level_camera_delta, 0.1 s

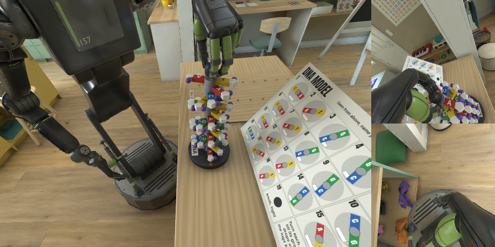R -377 762 460, 70 48 53, -4 77 -64, 96, tips 15 -12 123, 21 106 124, 4 106 125, -13 107 122, -28 104 102. L 41 185 351, 0 100 0, -40 0 92, 29, tips 15 -25 124, 24 -69 125, 6 -69 126, -10 -39 64, -22 -39 58. Base. Camera 1307, -6 71 70, 100 8 0

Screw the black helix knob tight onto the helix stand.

R500500500 L499500498499448501499t500499500i500500500m500500500r500499501l501500501 B500500500
